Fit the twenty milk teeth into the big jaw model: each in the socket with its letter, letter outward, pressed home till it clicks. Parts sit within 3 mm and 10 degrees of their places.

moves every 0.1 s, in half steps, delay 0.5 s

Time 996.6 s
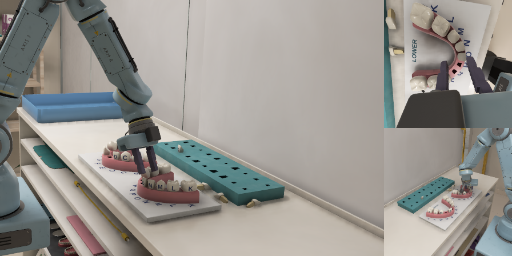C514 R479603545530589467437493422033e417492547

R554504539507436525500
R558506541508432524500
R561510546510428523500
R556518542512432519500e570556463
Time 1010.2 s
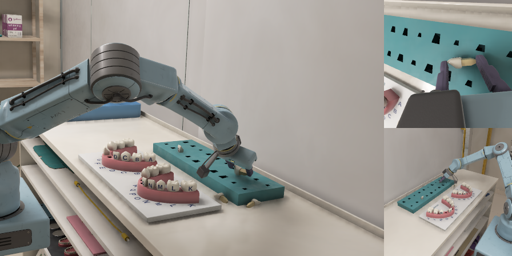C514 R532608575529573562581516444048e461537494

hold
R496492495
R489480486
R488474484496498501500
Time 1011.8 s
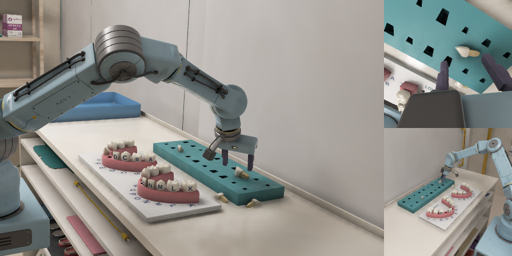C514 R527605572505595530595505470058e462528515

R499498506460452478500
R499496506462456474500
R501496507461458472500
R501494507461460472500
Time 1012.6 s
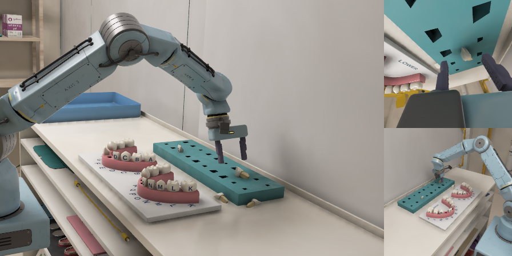C514 R525605574521594474593489536058e459521538

R510510497465480484500
R515516490477488490500
R516520488
R511514489
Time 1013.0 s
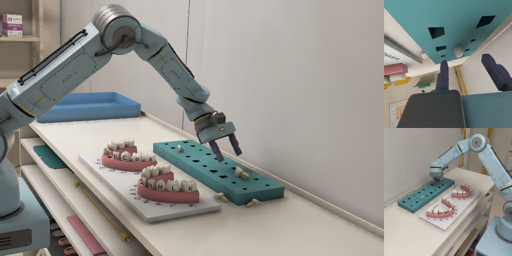C514 R525603575551574456573490567058e453517552

R505506493500500500500
hold
hold
hold
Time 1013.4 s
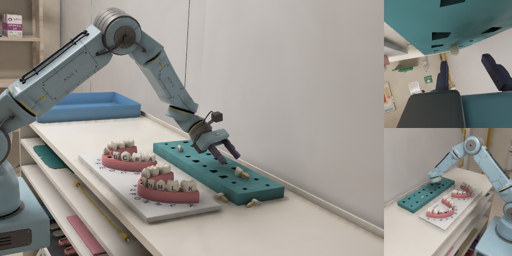C514 R527606574564558449563499578058e453520558

hold
R500500500500500500468
hold
hold
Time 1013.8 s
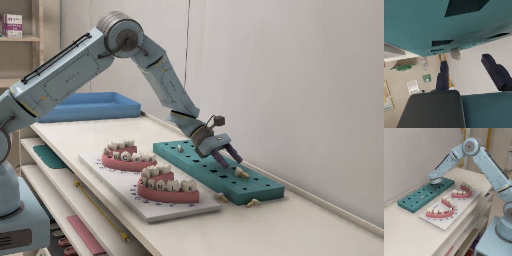C514 R528607573564558449563499578058e454521558

hold
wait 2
R504502502497504500500
R512506503495510497500
R519512498495510494500
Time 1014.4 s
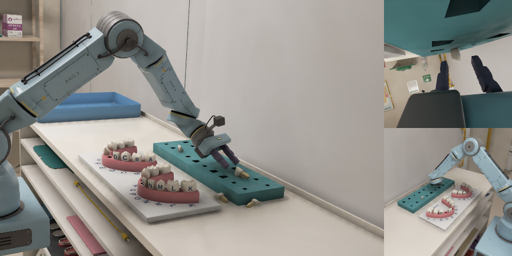C514 R528607573564558449563499578034e454521558

R523516487
R521518481
R517514486
R511510491
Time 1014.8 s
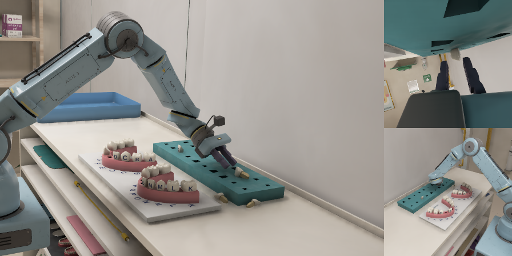C514 R529607573563557448564500577026e454521559

hold
hold
hold
R498500501500500500473
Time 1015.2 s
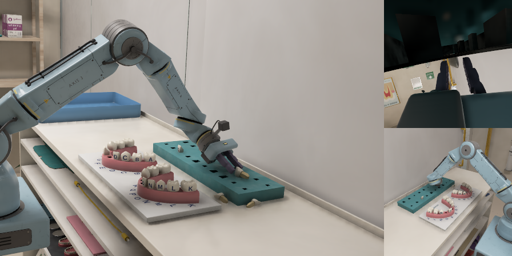C514 R534611571562554444567500574026e458527561

hold
hold
hold
hold
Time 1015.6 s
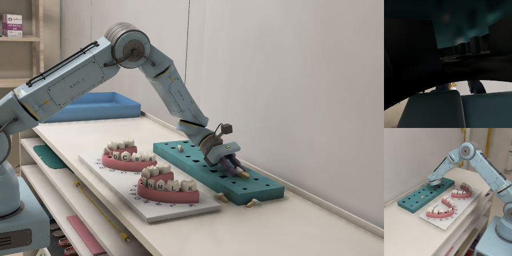C514 R535612570562554444567500574026e458527560

hold
R500496500
R501482502e497492492
R500468500e491484489
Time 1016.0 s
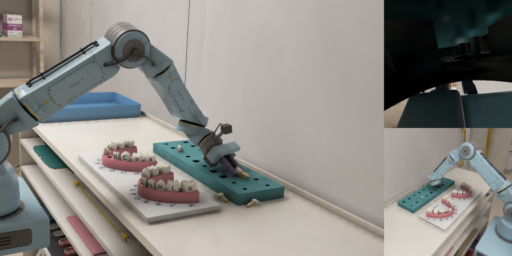C514 R534612570562554444567500574018e458527561

R499462498e487480490
R496456501503502498500
R482440506514512492500
R462428510528524483500
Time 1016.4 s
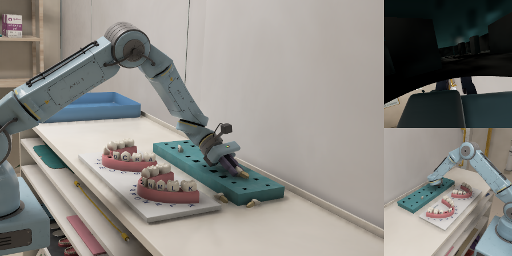C514 R534610570562554444567500574018e458526560

R437440517547538473500
R418462521561552465500
R414484524563558463500
R414498524561558465500e471470482
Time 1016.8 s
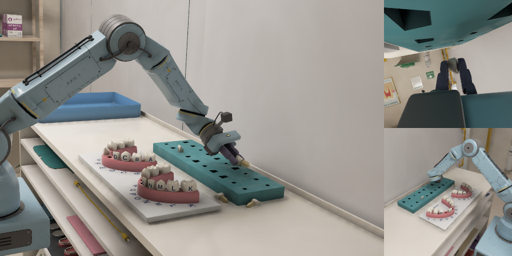C514 R533600571562555444570495572018e454520558

R416504523558558467500
R416504523558560470500
R416504525556562471500
R417504524553564471500
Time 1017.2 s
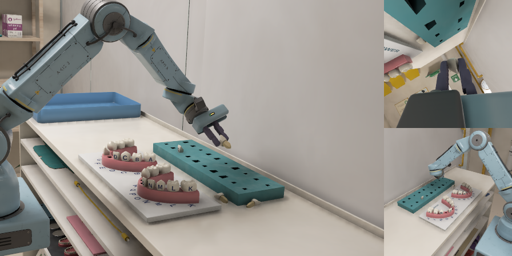C514 R517591575557563448582454534018e443509554

R414504524553568471500
R414504524553568474500
R414504524551570475500e474482493
R413504525550574476500
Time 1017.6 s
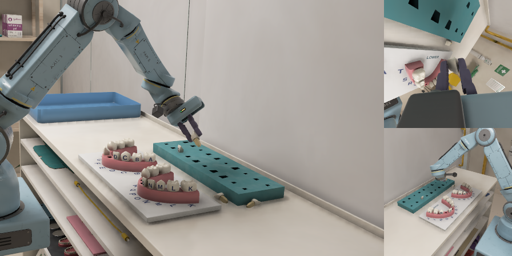C514 R499591580551572452570433474018e437503551

R411504526548576477500e456478509
R411504526546576477500e442474520
R411506526544578478500e433474525
R416512525544578481500e445480520
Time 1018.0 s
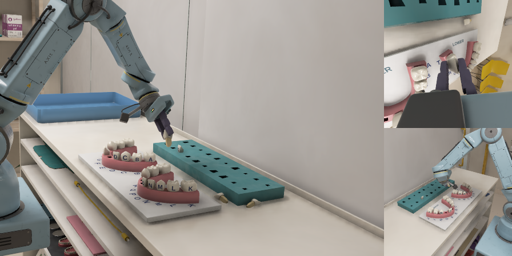C514 R483591584545578457535440428018e431500551

R422516523539572485500e465488510
R437526517530560489500
R451534513521544491500
R472534509512526496500
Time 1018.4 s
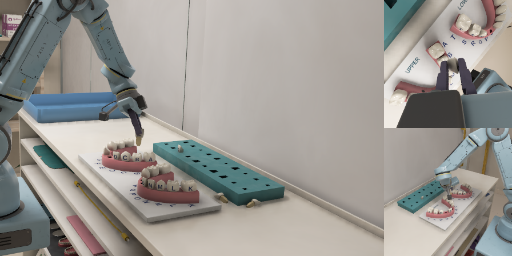C514 R461592590536585463470473408018e418493554

R490528503504510499500
R497516500
hold
R500500500
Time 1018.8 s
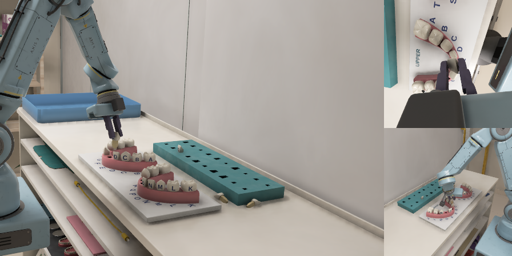C514 R447597594530590468431498428018e414492557

hold
hold
hold
R500506500504508499500
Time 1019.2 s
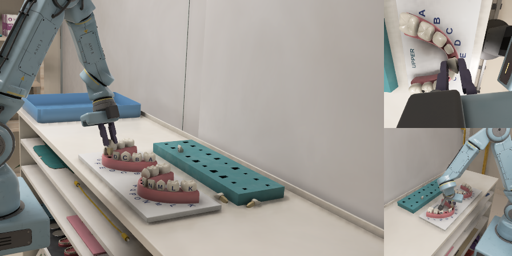C514 R446601594529590469428500431018e416493559

R502510499507514499500
R502516499504510499500
R500518500
R500522500
R500522500
R500522500
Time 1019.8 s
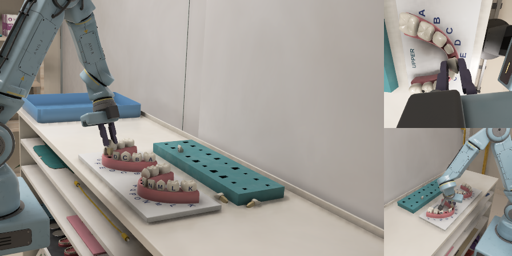C514 R446602594529591469426501433018e416494559

R502520499
R502520499
R503520498
R503520498501500502500
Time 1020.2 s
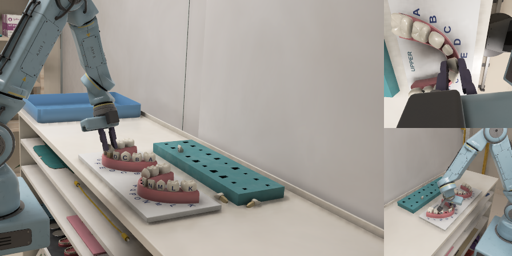C514 R446606594528591470423502436018e419496561

R503518498
R503512500
R503506500
R501500502
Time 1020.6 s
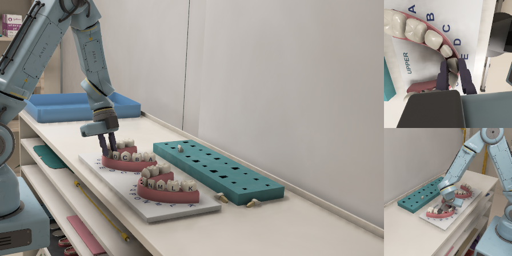C514 R446609594528591469423502436018e420497563

R501496502
hold
hold
R501496502500500500536
hold
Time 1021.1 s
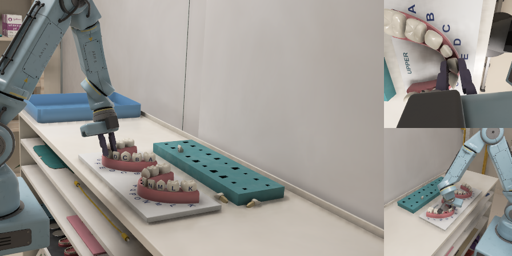C514 R446609594528591470423502436018e420497562

hold
hold
hold
hold
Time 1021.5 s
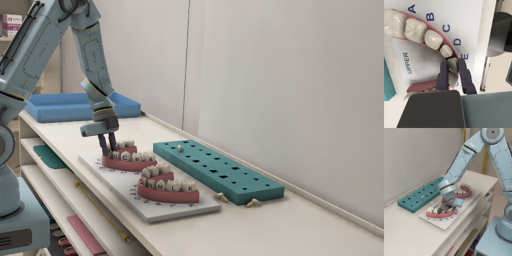C514 R446609594528591470423502436020e420496562

R498496501
R495480507
R494464512500502500500
R507464502503508500500
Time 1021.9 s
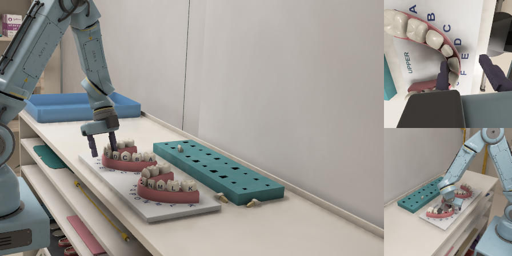C514 R446608594528591470423502436054e420496562

R526472485506516501500
R554484462510530503500e516498465
R581494447512544503500
R599502435514554502500
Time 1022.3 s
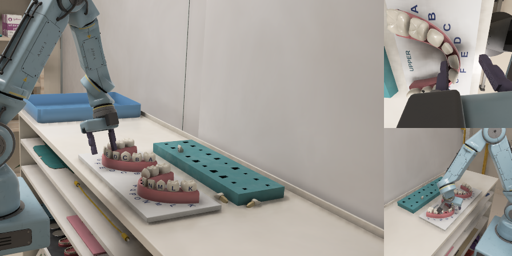C514 R445605595528591470423502436054e418495561

R605502430516560500500
R607500429516562498500
R605502430516560498500
R607502432516560498500e555526460
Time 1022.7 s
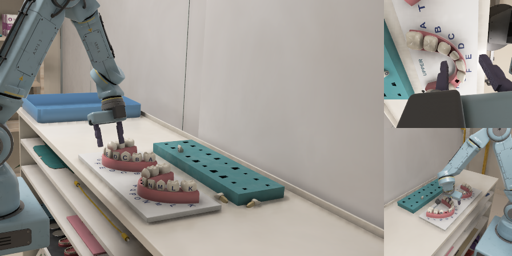C514 R456600589520594471411504455054e419494553

R608502431515560496500e556530458
R607502432515560496500e556532461
R602502433513560497500e557536466
R601506434512558499500e558542467
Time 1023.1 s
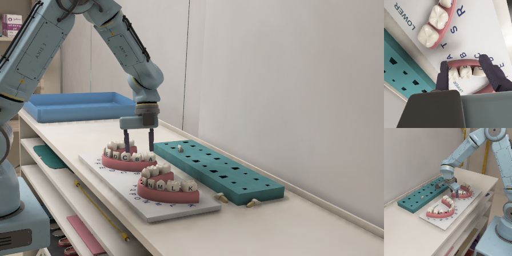C514 R479600574507597476400508499054e429497546

R596512438512554499500e558548470
R588518444510550500500e557552473
R576524451508544501500e554554478
R560536460506536501500e549552482
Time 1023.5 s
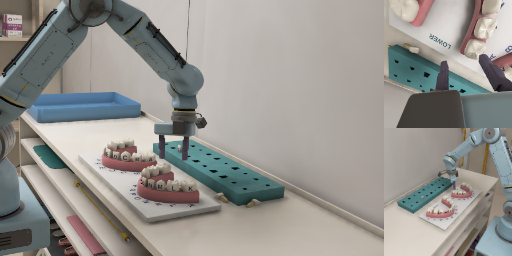C514 R499601561501599484408507539054e438502539

R545544470504526502500
R525540483503516500500
R509532493
R500516500
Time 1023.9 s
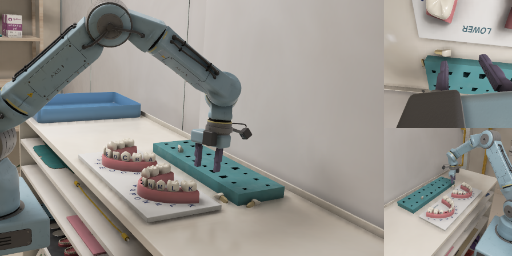C514 R521604547495600494434502575054e454515531

R501506502
hold
hold
hold
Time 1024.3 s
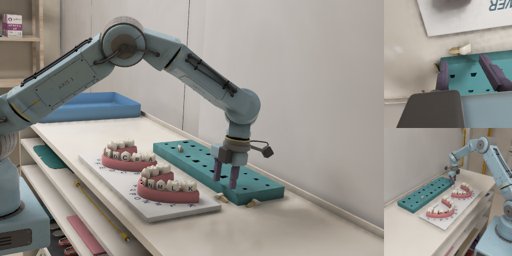C514 R528612543493600496445499584054e460523529

R497516502502498499500
R495530504503498500500
R495532504503498500500
R497524502
R497520500
